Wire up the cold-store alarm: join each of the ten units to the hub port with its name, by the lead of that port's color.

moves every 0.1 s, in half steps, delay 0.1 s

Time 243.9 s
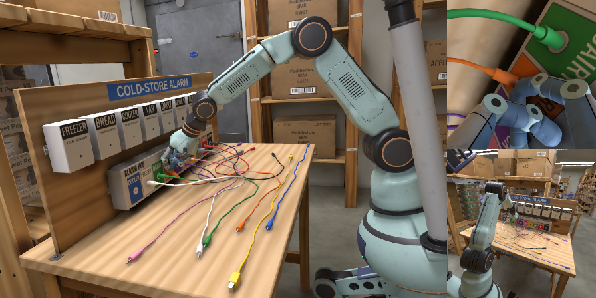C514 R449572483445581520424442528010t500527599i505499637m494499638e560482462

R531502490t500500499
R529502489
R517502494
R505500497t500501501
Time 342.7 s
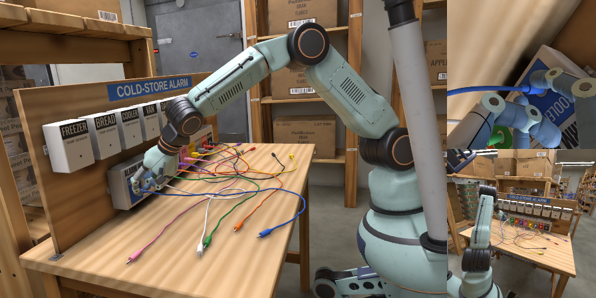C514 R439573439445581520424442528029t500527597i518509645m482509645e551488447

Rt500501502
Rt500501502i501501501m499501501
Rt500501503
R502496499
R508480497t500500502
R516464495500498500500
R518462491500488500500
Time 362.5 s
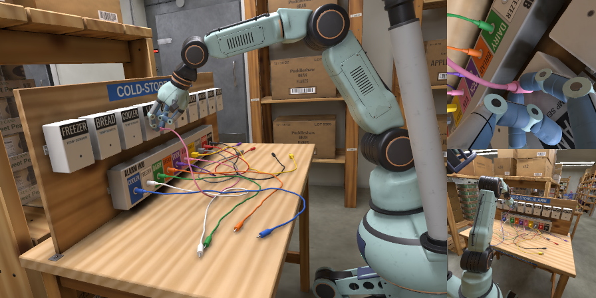C514 R447534469446582519423442528018t500528600i511500641m489499641e568476457

hold
Rt500500502i503503499m497504500
Ri507505499m493505499
hold
Rt500500499i507505499m493504499
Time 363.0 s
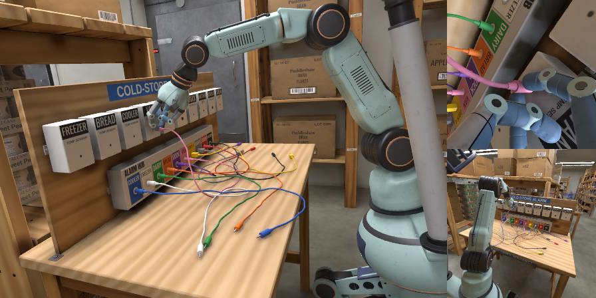C514 R447534469446582519423442528022t500528602i515503640m486502640e568476457

Rt500499497i507507503m491507503
Rt500499498i503505505m496506505
Ri499503503m501504504
Ri498501503m502502503
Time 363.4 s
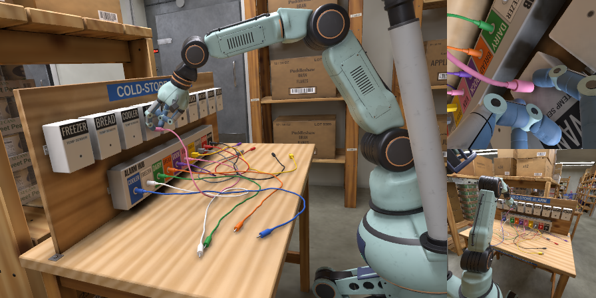C514 R447534469446582519423442528034t500527600i521510643m478509643e568476457

Rt500501501i499501503m501502503
hold
Rt500501501m500501501
Rt500500502
R504502500t500499500
R519506493t500500501
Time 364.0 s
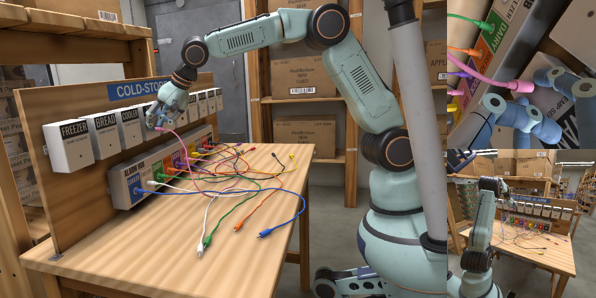C514 R447534469446582519423442528034t500528601i520511647m480511647e568476457

R533508484501502502500
R526504486
hold
R500502500
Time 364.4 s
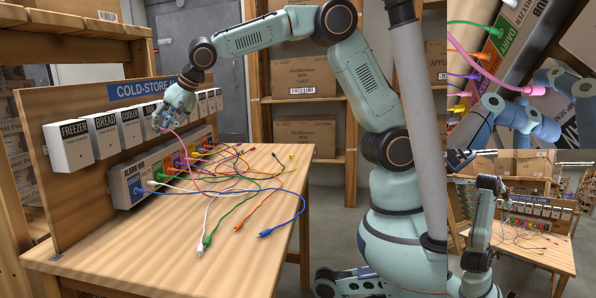C514 R452535467445581520424441528034t500528602i520511647m480511646e573474457

hold
Rt500500499i497499500m503499500
Ri494497498m506497498
Rt500500501
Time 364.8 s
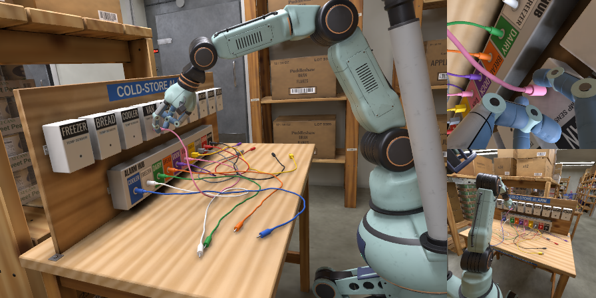C514 R452536467445581520424442528032t500529602i519511647m481511646e573474457

Rt500500501i494497498m506497498
Ri494497497m506497497
Ri494497497m505497497
Rt500500499i495497497m505497497
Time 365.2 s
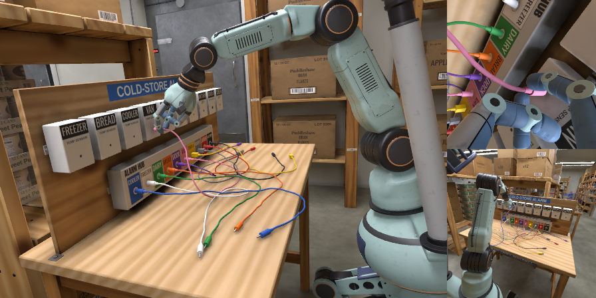C514 R452536467445581520424442528022t500528603i512507644m488507644e573474457

Ri495497497m505497497
Ri495497497m505497497
Ri495497497m505497497
Rt500499500i495497497m505497497
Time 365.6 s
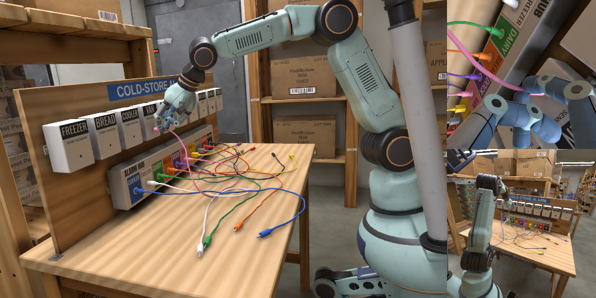C514 R452536467445581520424442528017t500528602i509505642m491505642e573474457

Rt500498501
Ri495498497m505498497
R500500500t500499498m505499497
R492498505t500500497
R482496509t500501497
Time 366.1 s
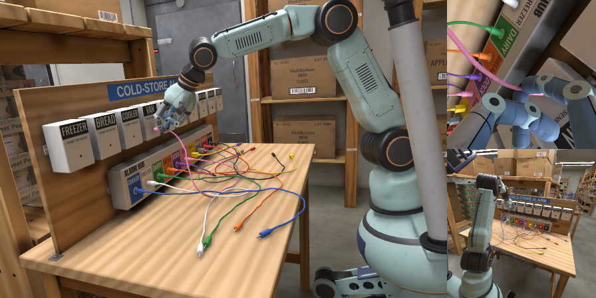C514 R452536467445581520424442528015t500527602i508504641m491504641e573474457

R472496513i496501498m505501498
R466494514i497503500m504503500
R462494515t500500501i500506502m500506502
R460496516
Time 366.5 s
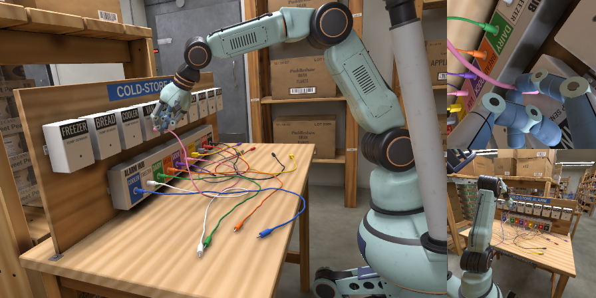C514 R449535469446582520423442528016t500528599i509495638m491494638e569476457

R469502510
R478504509
R492506503
R506506498
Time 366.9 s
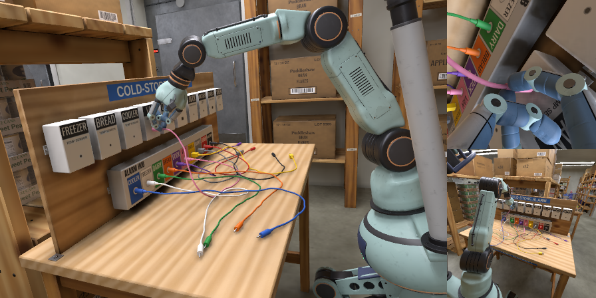C514 R446534470446582520423443528022t500527600i509489635m490488635e566478457

R516506495
R519506493
R511504495t500500499i499506502m501506502
R504502500i498500499m502500499
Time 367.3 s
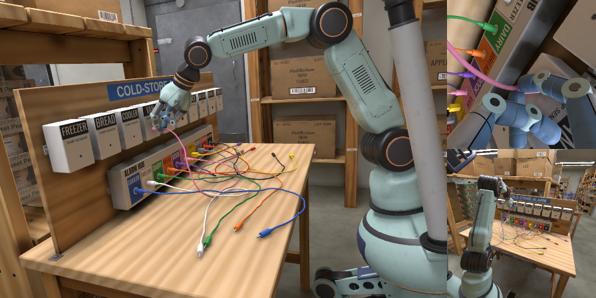C514 R450535468445581520424442528015t500527600i509501640m491501640e570475457

Rt500501500i497499499m503500499
Ri498501500m502501500
Rt500499499i504502500m496502500
Rt500499500
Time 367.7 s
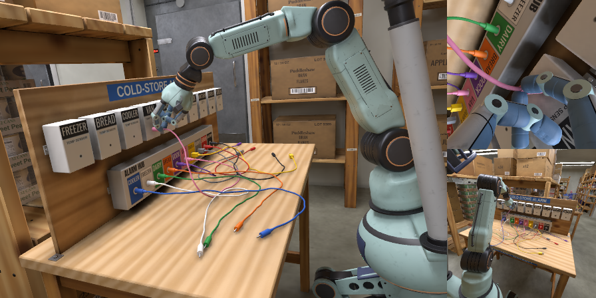C514 R450535468445581520424442528016t500528600i509503641m491503641e571475457

Rt500499499
Rt500500498i503502499m496502499
Rt500500498i506505503m493505503
Rt500500499i506506504m494505504
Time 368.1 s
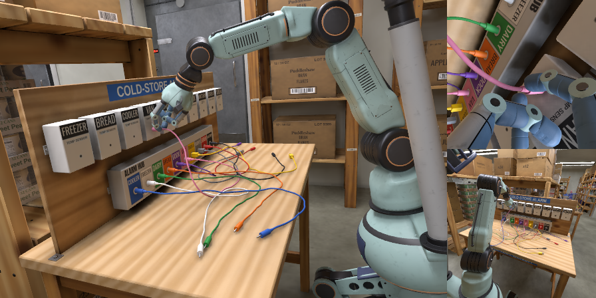C514 R450535468445581520424442528021t500527598i513505640m486505640e571475457

Rt500500501i503504503m498504503
Rt500500502i502502502m500502502
Ri501501502m500501502
Rt500501502m499501502
Rt500501503i501501502m498501502
Rt500501503i501501501
Rm499501501
R502496499
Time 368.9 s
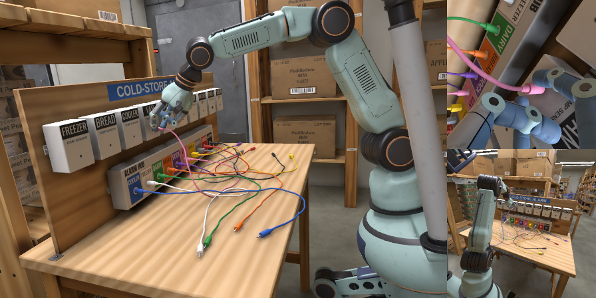C514 R450535468445581520424442528032t500528602i519511646m481511646e571475457

R510480496
R519462493500498500500
R535460485500490500500
R552468477500482500500
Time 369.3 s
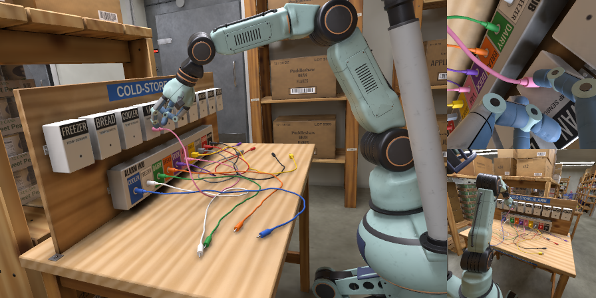C514 R452531467445581520424442528033t500529603i520511646m480511646e573474457

R566486466500472500500
R572504457499466498500
R573522451499464498500
R575534446500464500500
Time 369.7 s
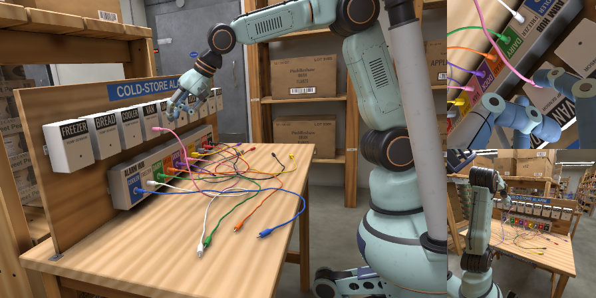C514 R466528460442581509420441512033t500529603i520511646m480511646e588469458

R572542442500466500500
R571550444499468498500
R568556443498468497500
R565558442499468498500
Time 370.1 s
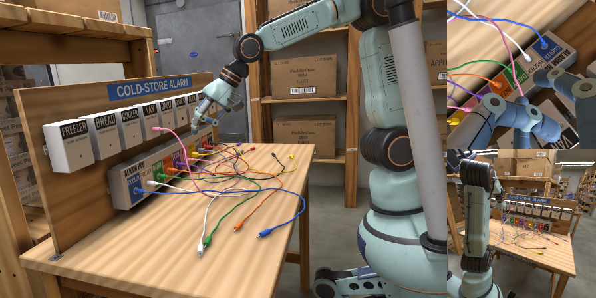C514 R481537447441581494420441491033t500529603i520511646m480511646e602466459

R564560443499468498500
R562560444499468498500
R557564445499468498500
R556566446499466498500
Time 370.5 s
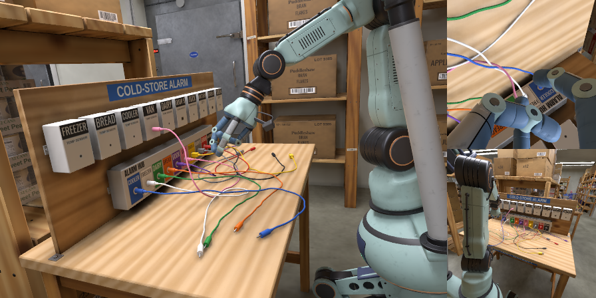C514 R495550435445581481424442472033t500528603i520511646m480511646e609466460

R548562453499468498500
R541556460499470498500
R532548468500476500500
R526542474500482500500
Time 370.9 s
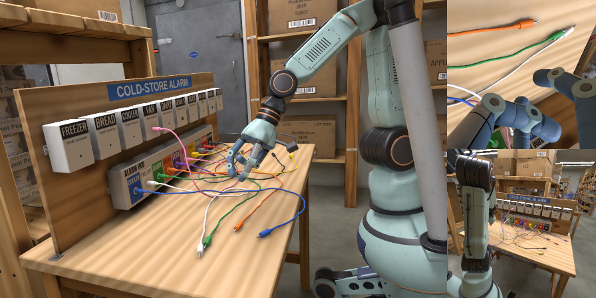C514 R506563424451581468432442456033t500529603i520511646m480511646e608466461

R519536481
R511530488
R507518493
R503506498
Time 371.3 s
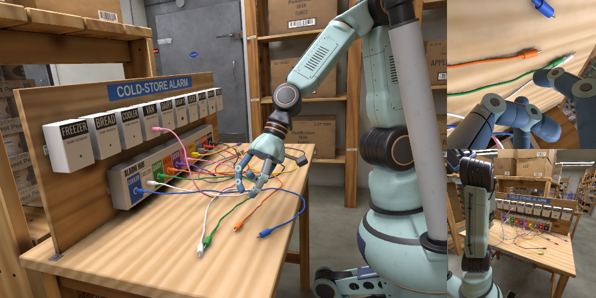C514 R510571419454581465436442450033t500528603i520511646m480511646e605466460

hold
hold
B499501500
B494505500
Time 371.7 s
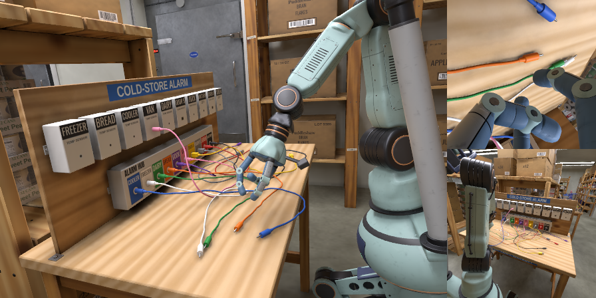C514 R511572419454581464436442450033t500529603i520511646m480511646e604466460

B485513500
B476521500
B471526500
B471526500
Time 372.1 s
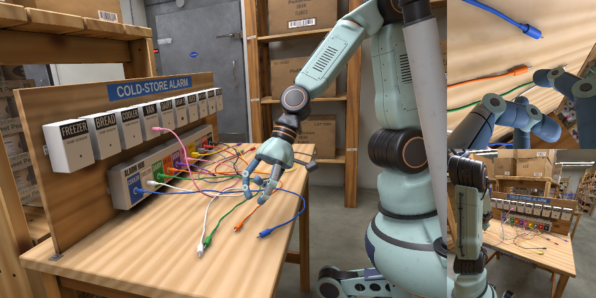C514 R515572411454581464436442450033t500529603i520511646m480511646e608466454

B477521500
B486512500
hold
hold
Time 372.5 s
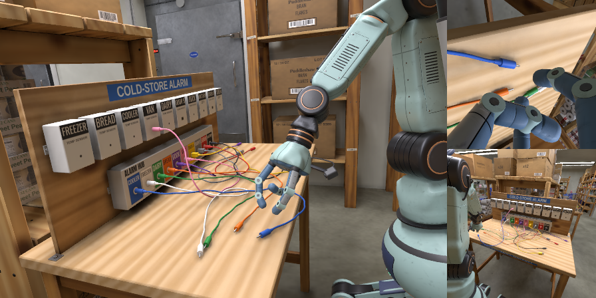C514 R521572400454581465436442450033t500529603i520511646m480511646e614466442

hold
hold
hold
hold
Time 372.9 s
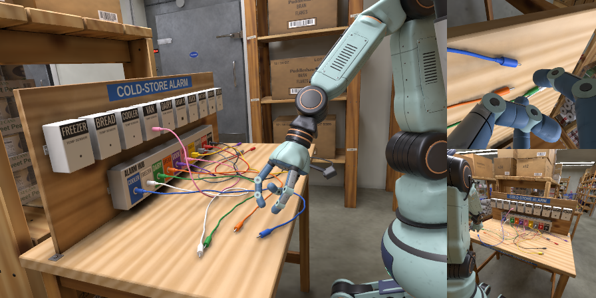C514 R521572401454581464436442450033t500529603i520511646m480511646e614466442

hold
hold
R497514499498500501500
R494530502
R492542503499498503500
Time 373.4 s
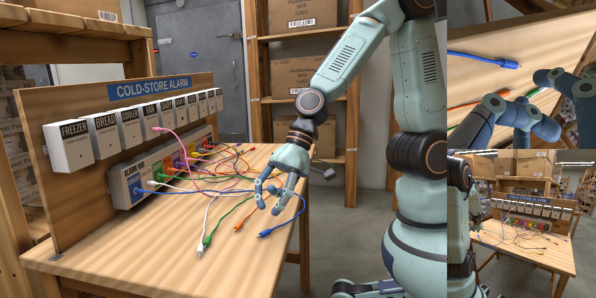C514 R520574400454581464436441451033t500528603i520511646m480511646e613466441

R492546503498498504500
R495544503
R497540502
R498528501
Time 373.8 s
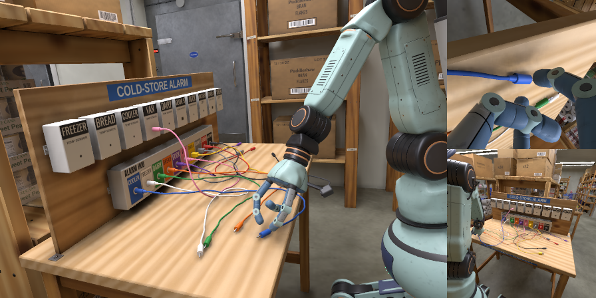C514 R519584401453580462437440451033t500529603i520511646m480511646e604467440

R498518501
R500508500
hold
hold
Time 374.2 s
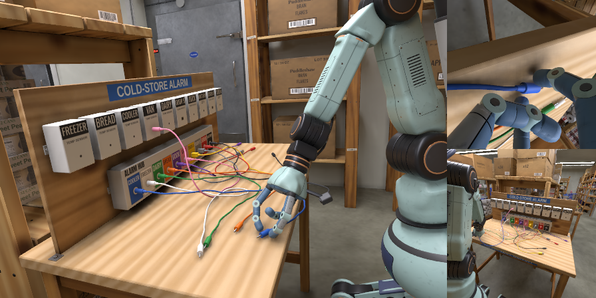C514 R518587401452580463437439451033t500529603i520511646m480511646e599468439

R500500500
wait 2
R496502498
R494502494
R495502496
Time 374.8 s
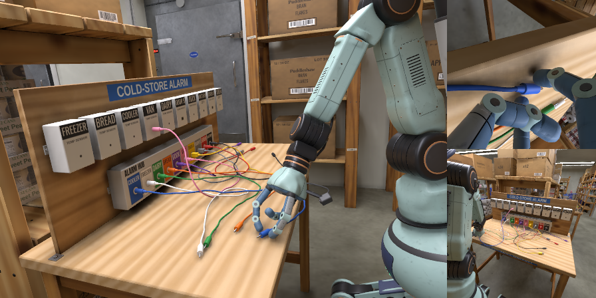C514 R518587401452580463438439451033t500528603i520511646m480511646e599468439

hold
hold
Ri491494499m510494499
Ri485491492m511493498
Rm509494498
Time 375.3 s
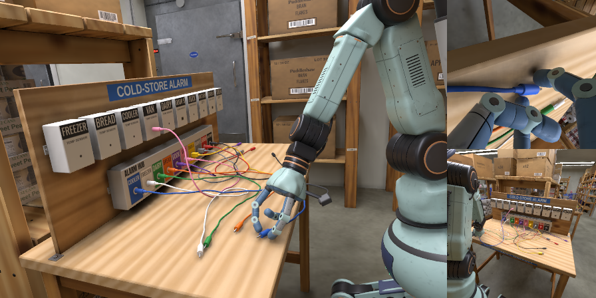C514 R518587400452579462438439451032t500529603i519511646m481511647e598469439

Ri495495496m502496499
Ri500502501m499495500
Ri501505502m498494500
Ri502505502m497493500
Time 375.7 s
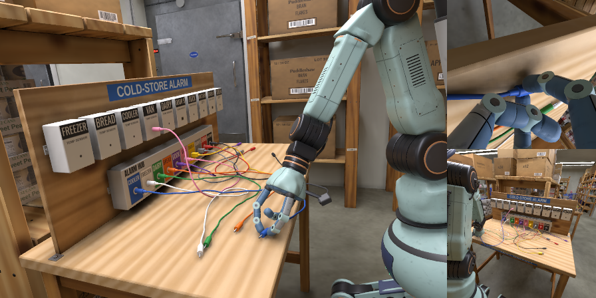C514 R518587400452579462438439451022t500529603i511504642m486510647e598469439

Rt500500498m496493500
Rt500499498i501501501m495493500
R500504500i492494494m506496497
Ri491493494m506496497
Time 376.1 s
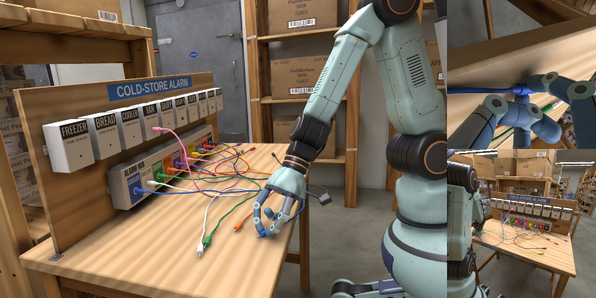C514 R518587400452579462438439451024t500528601i512509644m486509647e599469439

R500504500
Ri495498498
Rt500501501i495500498m505495497
Rt500501502
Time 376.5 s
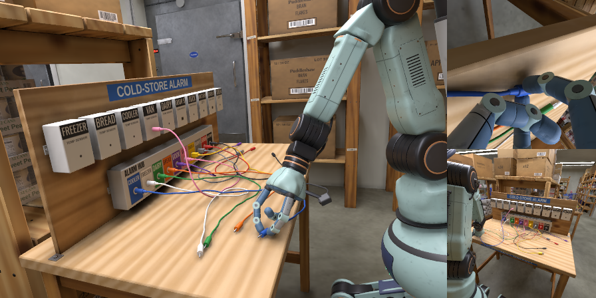C514 R518587400452579462438439451021t500528601i510505641m486509646e598469439

R496498500i496501499
R492490503m505494498
R485480507t500500498
R481472507m504499499
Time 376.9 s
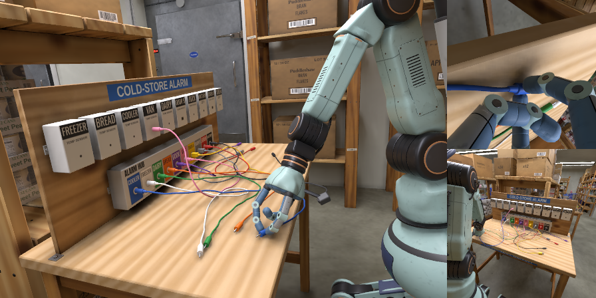C514 R517586401452579463438439451020t500528603i509506642m487505645e599468439

R476464510t500499498i496496497m502501499
R471456514
R465448520500502500500
R460444523500506500500t500500501m501500500
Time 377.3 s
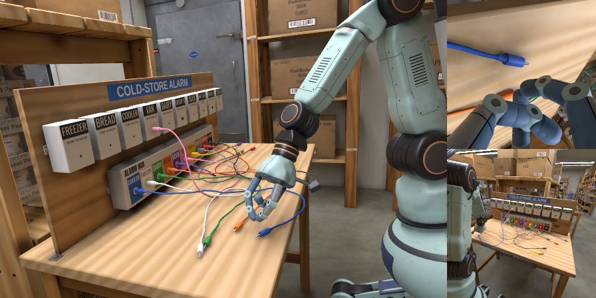C514 R512579403453580462437439451013t500528600i505503639m491505644e602468439

R459442526500514500500
R462444526500518500500t500501502
R462444529500522500500
R458444531501524502500
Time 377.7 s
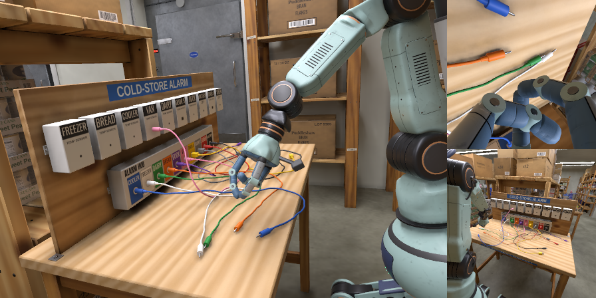C514 R503566408450580467433440456013t500528601i504502639m491505644e606467440

R453440534501526502500t500500498
R449436539500528500500
R445434544500530500500t500499498
R444434547500532500500
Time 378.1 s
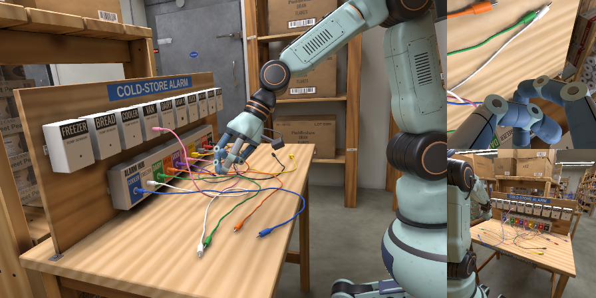C514 R493553417444580477426440470013t500528601i504502639m491505644e607467440

R442436551500534500500
R439440553500534500500t500500501
R438444551501536502500
R438450551501536502500t500501502
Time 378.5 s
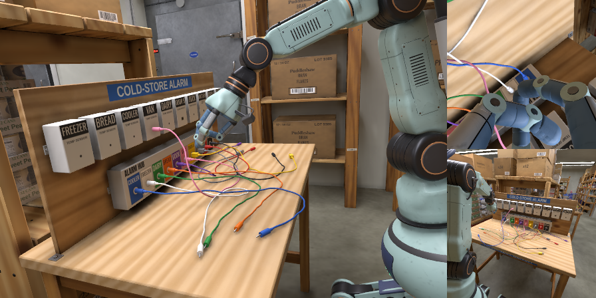C514 R481539428441580491421440488012t500528600i504502639m491505644e602468439

R439458550501536502500
R438466548500536500500
R440476543500536500500t500499498
R439486538501536502500
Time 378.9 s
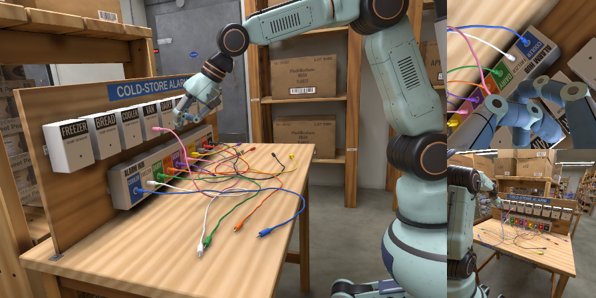C514 R467529439441580507420440510013t500529602i504502639m491505644e591471439

R447496529501532502500
R456504523501528502500
R467508516501522502500
R478508509501516502500t500500501
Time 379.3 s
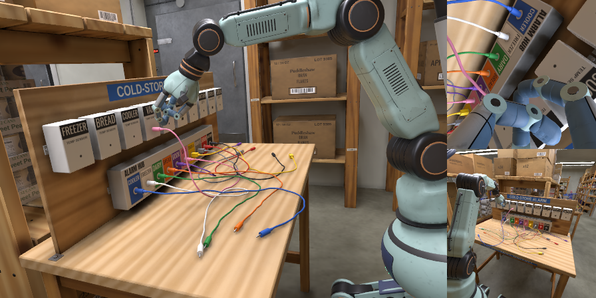C514 R456528447444580521425440529012t500527600i504502639m491505644e578476437

R488504503t500501501
R496502500500502500500t500501502
R500500500
hold
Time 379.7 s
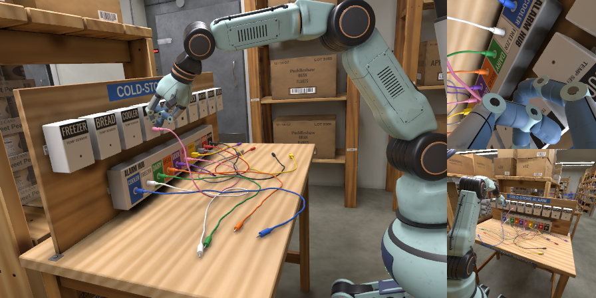C514 R453529448445580525428440534013t500528601i504502639m491505644e574479437

Rt500500498
Rt500499498
hold
R498500501
hold
Rt500500501
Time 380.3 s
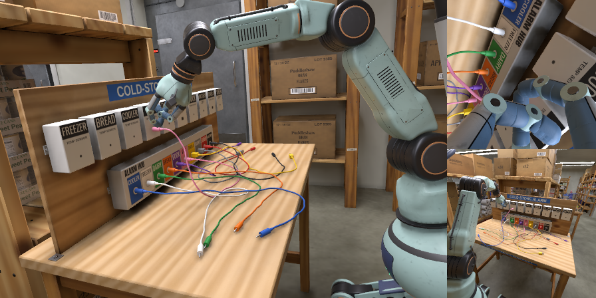C514 R452529448445580525428440534012t500528600i504502639m491505644e573479437

hold
Rt500501502
Ri514508507m490507502
Ri515509508
Rt500500498i514508507
hold
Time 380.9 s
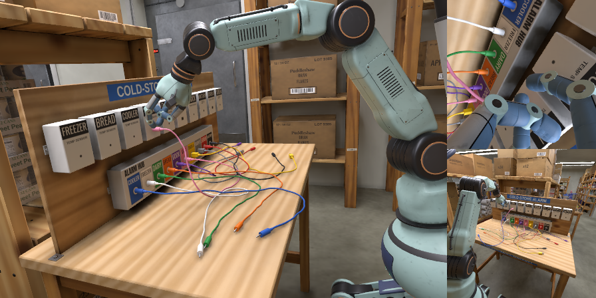C514 R452529448445580525428440534027t500528602i515509645m483510646e573479437

Rt500499498i503502501
Rm499500500
hold
Rt500500501
hold
Rt500501502
Rt500501502
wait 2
R516494495500494500500
